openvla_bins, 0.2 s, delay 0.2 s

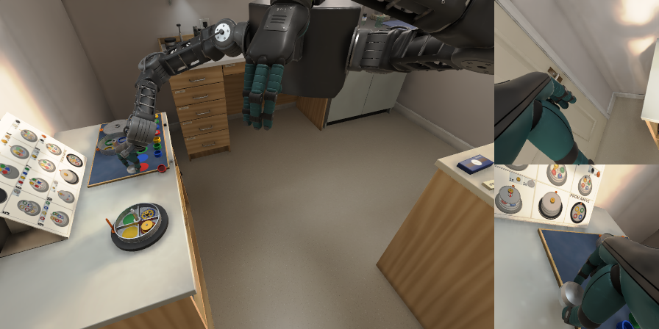R -426 10 921, -2 73 69, -88 -33 33, 20, tips 15 23 124, 15 73 126, 6 44 67, -10 42 60. L 31 -105 414, 4 74 67, 42 -62 66, 96, tips 15 12 123, 21 -106 124, 4 -106 125, -13 -107 122. Base. Camera 1537, -4 -74 -67

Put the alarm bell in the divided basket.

136 143 97 130 130 126 13 128 128 128 128 128 128 128 128 128 128 128 128 128 128 128 128 128 128 255 128 128 128 128 128 128 128 128 128 128 128 128 128 128 128
